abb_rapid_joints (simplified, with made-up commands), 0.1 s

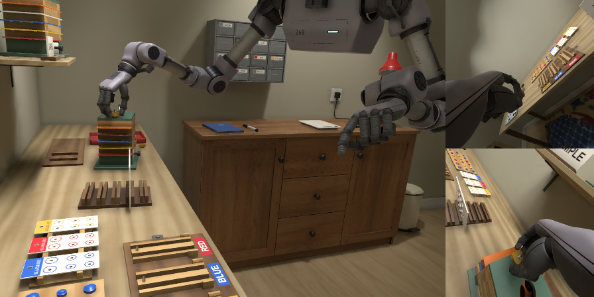R joints 19 28 93 32 -75 -4, 569 -431 193, -1 0 -100, 100 10 -1, 30, tips 15 24 125, 22 69 125, 5 70 125, -11 40 65, -27 37 59. L joints -15 27 124 2 -48 3, 471 387 220, 43 30 -85, -90 25 -36, 0, tips 32 -78 94, 26 -110 121, 5 -40 64, -11 -38 59, -27 -36 54. Torso joints 614. Base. Camera 1122 654 396, -68 -69 -26, -72 69 5
T_ROB_R: MoveAbsJ [19.3,28.5,93.0,31.7,-75.4,-3.7], v10, fine, tool0;
T_ROB_R: g_MoveTo 30.1;
T_ROB_R: Set_thumb [15.3,24.2,124.7];
T_ROB_R: Set_index [22.4,69.0,125.4];
T_ROB_R: Set_middle [5.0,69.6,125.3];
T_ROB_R: Set_ring [-11.3,40.1,65.1];
T_ROB_R: Set_little [-27.0,37.5,58.5];
T_ROB_L: MoveAbsJ [-14.8,27.3,123.9,2.2,-47.7,2.5], v10, fine, tool0;
T_ROB_L: g_MoveTo 0.0;
T_ROB_L: Set_thumb [32.4,-78.2,94.0];
T_ROB_L: Set_index [26.5,-110.1,121.2];
T_ROB_L: Set_middle [5.0,-40.1,64.2];
T_ROB_L: Set_ring [-11.2,-37.7,58.9];
T_ROB_L: Set_little [-26.8,-36.0,54.4];
Set_torso [613.9];
Set_base [0.0,0.0,0.0];

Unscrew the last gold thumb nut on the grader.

T_ROB_R: MoveAbsJ [19.7,19.8,93.2,6.2,-78.3,21.7], v1500, fine, tool0;
T_ROB_R: g_MoveTo 30.0;
T_ROB_R: Set_thumb [15.2,24.4,124.7];
T_ROB_R: Set_index [22.4,69.3,125.4];
T_ROB_R: Set_middle [5.0,69.7,125.3];
T_ROB_R: Set_ring [-11.4,40.2,65.6];
T_ROB_R: Set_little [-27.3,37.4,58.6];
T_ROB_L: MoveAbsJ [-14.8,27.3,123.8,2.2,-47.7,2.5], v10, fine, tool0;
T_ROB_L: Set_thumb [32.3,-78.2,94.0];
T_ROB_L: Set_index [26.7,-109.6,121.0];
T_ROB_L: Set_middle [5.0,-39.9,65.0];
T_ROB_L: Set_ring [-10.8,-37.7,58.9];
T_ROB_L: Set_little [-26.9,-36.0,54.3];
Set_base [-0.1,-0.2,0.0];
